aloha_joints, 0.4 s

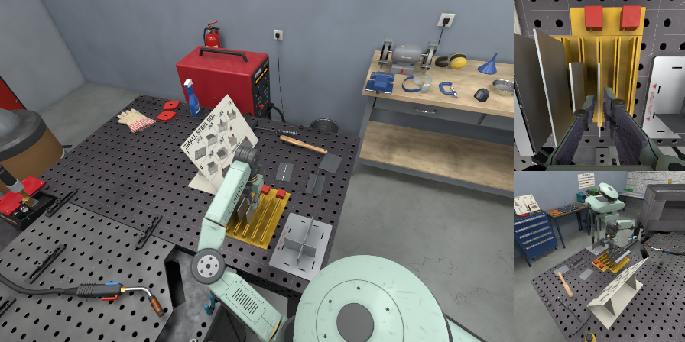R joints -16 118 76 81 64 106 -2, 673 -263 115, 0 0 -100, -94 -33 0, 14. Torso joints 602. Base. Camera 157 178 1001, 50 -47 -72, -73 -68 -7
[-0.274, 2.052, 1.330, 1.412, 1.117, 1.857, -0.031, 0.12, 0.602, 0.000, 0.000, 0.000]

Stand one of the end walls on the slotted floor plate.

[-0.288, 2.036, 1.333, 1.444, 1.125, 1.831, -0.042, 0.00, 0.603, 0.000, 0.000, 0.000]
